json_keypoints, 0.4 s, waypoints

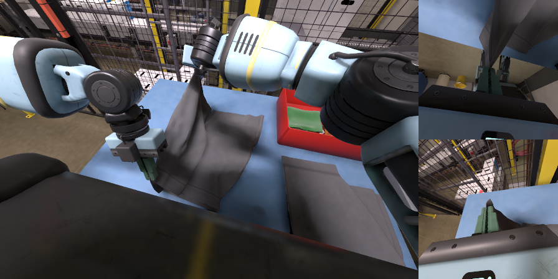R 684 192 240, 73 39 -56, 30 -92 -26, 2. L 278 196 159, -37 -19 -91, 14 -98 14, 3. Base. Head 14 54. Camera 184 18 502, 56 14 -81, 25 -97 0
{"right": {"points": [597.1, 144.6, 307.3, 681.0, 202.3, 242.8, 687.7, 181.6, 237.0]}, "left": {"points": [322.3, 218.5, 267.7, 279.4, 184.8, 160.2, 276.1, 207.6, 156.9]}, "base": [0.0, 0.0, 0.000], "head": [0.251, 0.951]}

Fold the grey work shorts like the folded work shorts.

{"right": {"points": [597.6, 130.5, 339.4, 681.8, 186.9, 274.3, 688.0, 167.6, 269.0]}, "left": {"points": [321.7, 208.9, 297.8, 279.1, 174.2, 190.4, 275.7, 198.2, 186.8]}}
